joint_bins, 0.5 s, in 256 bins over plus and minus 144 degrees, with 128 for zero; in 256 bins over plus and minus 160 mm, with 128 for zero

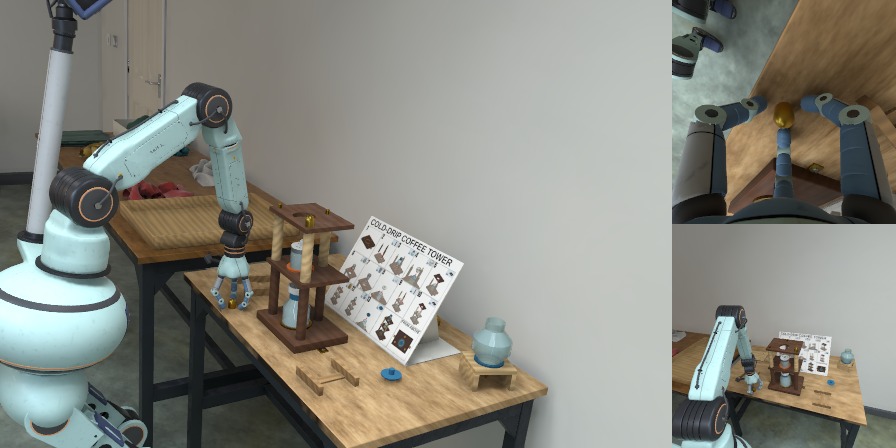R joints -14 43 114 -10 14 20, 394 108 15, 1 0 -100, 100 5 1, 44, tips 0 -30 146, 26 15 146, -26 15 147. Torso joints 248. Base. Camera -340 -1540 839, 52 80 -30, 85 -52 9

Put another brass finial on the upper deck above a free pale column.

128 128 128 128 128 128 32 128 139 128 119 122 128 138 123 128 128 128 128 128
